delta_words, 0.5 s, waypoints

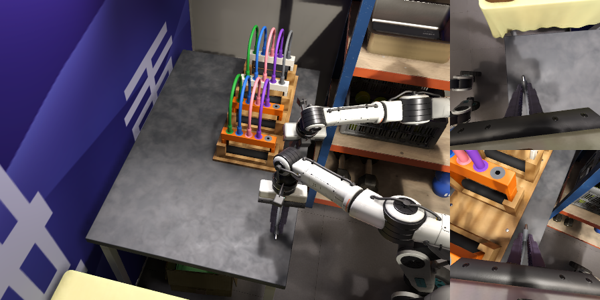R 243 1086 926, -4 92 40, 100 3 4, 13. L 154 1087 604, -3 98 -20, -99 0 16, 13. Base. Camera 1120, 0 77 64, 100 0 0

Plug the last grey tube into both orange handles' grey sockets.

R left 36 up 108 away 11 tipnear 24 cw 17 tipleft 17 close 13 L left 7 up 54 away 62 tipaway 24 ccw 11 tipleft 4 close 13 B500500500
